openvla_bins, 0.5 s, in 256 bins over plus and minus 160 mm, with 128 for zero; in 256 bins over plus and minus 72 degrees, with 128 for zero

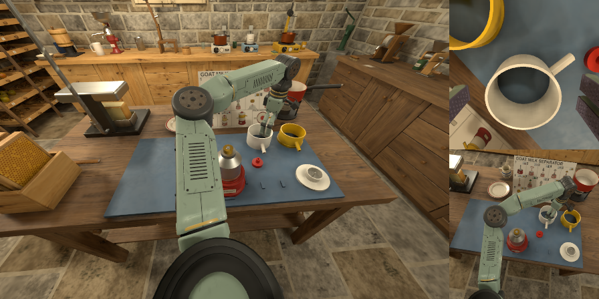R 203 -104 676, -1 70 71, -50 61 -61, 120. Base. Head -5 45. Camera 528, 0 -71 -71

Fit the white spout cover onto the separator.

118 147 157 127 129 127 255 128 128 128 128 128
